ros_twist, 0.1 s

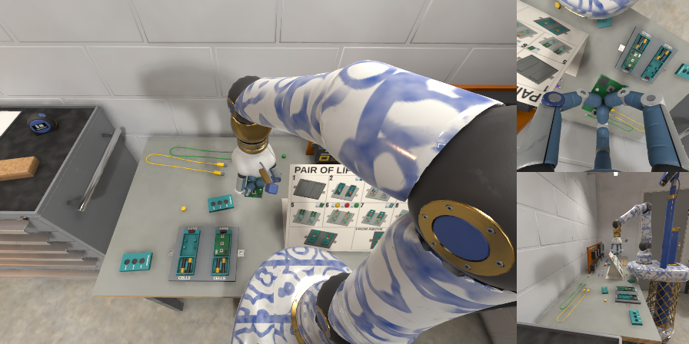R 332 160 288, 0 -1 -100, 12 99 -1, 7, tips 0 -11 132, 10 6 133, -10 6 133. Base. Camera 12 151 794, 58 0 -82, 0 -100 0

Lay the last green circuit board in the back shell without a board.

twist: {linear: {x: -0.032, y: 0.124, z: -0.104}, angular: {x: 0.01, y: -0.02, z: 0.11}}
gripper: {position: 0.000}
thumb: {thumb_x: 0.000, thumb_y: 0.000, thumb_z: 0.000}
index: {index_x: 0.000, index_y: 0.000, index_z: 0.000}
middle: {middle_x: 0.000, middle_y: 0.000, middle_z: 0.000}
cmd_vel: {linear: {x: 0.000, y: 0.000}, angular: {z: 0.00}}
